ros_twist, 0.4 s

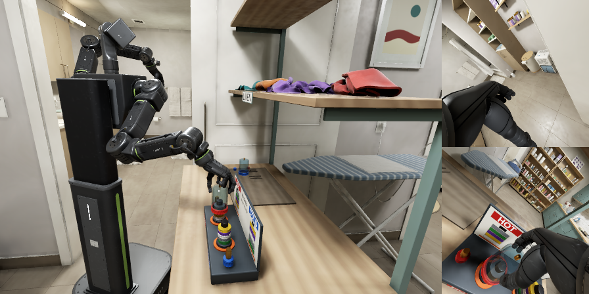R -152 -603 156, 0 0 -100, 31 -95 0, 50, tips 13 7 105, 19 71 105, 6 70 105, -8 36 47, -18 35 42. L 472 32 493, 0 0 -100, -100 0 0, 81, tips 13 10 103, 18 -89 104, 3 -90 105, -11 -90 102, -24 -88 86. Base. Camera -781 -802 493, 92 29 -27, 31 -95 2

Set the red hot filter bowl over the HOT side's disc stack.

right_twist: {linear: {x: 0.000, y: 0.001, z: -0.043}, angular: {x: 0.00, y: 0.00, z: -0.02}}
right_gripper: {position: 0.036}
right_thumb: {thumb_x: 0.000, thumb_y: 0.000, thumb_z: 0.000}
right_index: {index_x: 0.000, index_y: 0.000, index_z: 0.000}
right_middle: {middle_x: 0.000, middle_y: 0.000, middle_z: 0.000}
right_ring: {ring_x: 0.000, ring_y: 0.000, ring_z: 0.000}
right_little: {little_x: 0.000, little_y: 0.000, little_z: 0.000}
left_twist: {linear: {x: 0.000, y: 0.000, z: 0.000}, angular: {x: 0.00, y: 0.00, z: 0.00}}
left_gripper: {position: 0.081}
left_thumb: {thumb_x: 0.000, thumb_y: 0.000, thumb_z: 0.000}
left_index: {index_x: 0.000, index_y: 0.000, index_z: 0.000}
left_middle: {middle_x: 0.000, middle_y: 0.000, middle_z: 0.000}
left_ring: {ring_x: 0.000, ring_y: 0.000, ring_z: 0.000}
left_little: {little_x: 0.000, little_y: 0.000, little_z: 0.000}
cmd_vel: {linear: {x: 0.000, y: 0.000}, angular: {z: 0.000}}
